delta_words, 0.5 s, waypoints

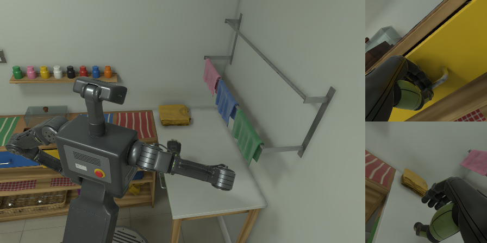R 30 1071 1127, -3 82 58, -4 -58 82, 39, tips 15 20 124, 21 74 125, 4 74 125, -13 75 121, -27 76 109. L -560 1317 1216, -9 89 45, 16 46 -87, 5, tips 15 -43 123, 20 -62 124, 4 -62 125, -13 -61 122, -28 -61 109. Base. Camera 1383, 6 60 79, 100 -10 0

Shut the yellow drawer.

R right 0 tipaway 0 open 1t500500500i500500500m500500500r500500500l500500500 L left 2 away 10 tipaway 0 close 5t503477489i500511496m500506498r501505498l500500500
